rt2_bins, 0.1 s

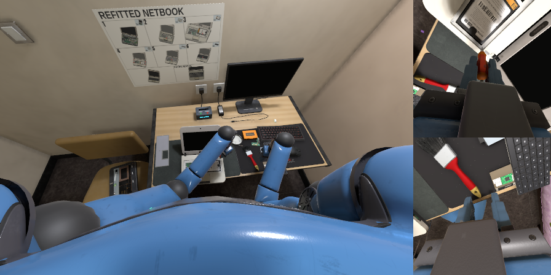R 358 -364 855, -1 1 -100, -18 -98 -1, 32. L 409 -117 861, 0 1 -100, 84 54 1, 20. Base. Head -5 60. Camera 96 -5 1614, 49 -4 -87, -8 -100 0

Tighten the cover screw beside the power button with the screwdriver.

0 128 128 128 128 128 128 167 128 128 127 128 128 121 255 128 128 128 128 128
